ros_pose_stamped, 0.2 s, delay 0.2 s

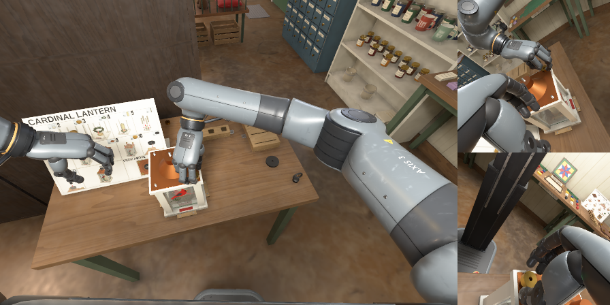R 450 105 1072, -4 1 -100, -96 27 4, 30, tips 17 23 123, 26 70 125, 6 70 125, -13 40 66. L 386 330 1168, -1 1 -100, -50 87 1, 45, tips 17 -16 123, 26 -77 125, 6 -77 125, -13 -40 66. Base. Head 1 53. Camera 125 2 1599, 60 1 -80, 2 -100 0
right_pose: {position: {x: 0.4496, y: 0.1053, z: 1.0721}, orientation: {x: 0.602, y: -0.798, z: -0.016, w: 0.010}}
right_gripper: {position: 0.0300}
right_thumb: {thumb_x: 0.0170, thumb_y: 0.0234, thumb_z: 0.1234}
right_index: {index_x: 0.0256, index_y: 0.0700, index_z: 0.1249}
right_middle: {middle_x: 0.0056, middle_y: 0.0699, middle_z: 0.1247}
right_ring: {ring_x: -0.0131, ring_y: 0.0401, ring_z: 0.0663}
left_pose: {position: {x: 0.3857, y: 0.3300, z: 1.1675}, orientation: {x: 0.258, y: -0.966, z: -0.004, w: 0.002}}
left_gripper: {position: 0.0446}
left_thumb: {thumb_x: 0.0169, thumb_y: -0.0162, thumb_z: 0.1234}
left_index: {index_x: 0.0263, index_y: -0.0772, index_z: 0.1248}
left_middle: {middle_x: 0.0056, middle_y: -0.0773, middle_z: 0.1248}
left_ring: {ring_x: -0.0131, ring_y: -0.0403, ring_z: 0.0664}
base: {forward: 0.0000, left: 0.0000, turn_left: 0.000}
head: {pan: 0.016, tilt: 0.921}

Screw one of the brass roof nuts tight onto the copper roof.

right_pose: {position: {x: 0.4480, y: 0.1051, z: 1.0652}, orientation: {x: 0.703, y: -0.710, z: -0.015, w: 0.016}}
right_gripper: {position: 0.0302}
right_thumb: {thumb_x: 0.0170, thumb_y: 0.0226, thumb_z: 0.1239}
right_index: {index_x: 0.0260, index_y: 0.0701, index_z: 0.1249}
right_middle: {middle_x: 0.0056, middle_y: 0.0696, middle_z: 0.1248}
right_ring: {ring_x: -0.0132, ring_y: 0.0401, ring_z: 0.0664}
left_pose: {position: {x: 0.3851, y: 0.3293, z: 1.1679}, orientation: {x: 0.258, y: -0.966, z: -0.003, w: 0.002}}
left_thumb: {thumb_x: 0.0168, thumb_y: -0.0163, thumb_z: 0.1234}
left_index: {index_x: 0.0268, index_y: -0.0770, index_z: 0.1248}
left_middle: {middle_x: 0.0056, middle_y: -0.0771, middle_z: 0.1248}
left_ring: {ring_x: -0.0133, ring_y: -0.0402, ring_z: 0.0662}
